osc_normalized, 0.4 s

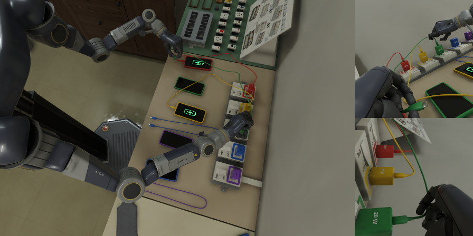R 784 -167 115, 86 -17 -48, 40 82 41, 23, tips 17 21 106, 16 74 108, 7 44 75, -10 40 66, -21 39 59. L 534 260 91, 18 -55 -82, -71 50 -50, 1, tips 16 -35 106, 19 -56 108, 7 -45 62, -10 -43 56, -22 -42 51. Base. Camera 467 -386 920, 2 36 -93, 99 -15 -4

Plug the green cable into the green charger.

[0.000, 0.000, 0.000, 0.000, 0.000, 0.000, 0.52, 0.000, 0.000, 0.000, 0.000, -0.007, 0.000, 0.000, 0.000, 0.000, 0.000, 0.000, 0.000, 0.000, 0.000, 0.000, 0.000, 0.000, 0.000, 0.000, 0.000, 0.000, 1.00, 0.000, 0.000, 0.000, 0.000, 0.000, 0.000, 0.000, 0.000, 0.000, 0.000, 0.000, 0.000, 0.000, 0.000, 0.000, 0.000, 0.000, 0.000]
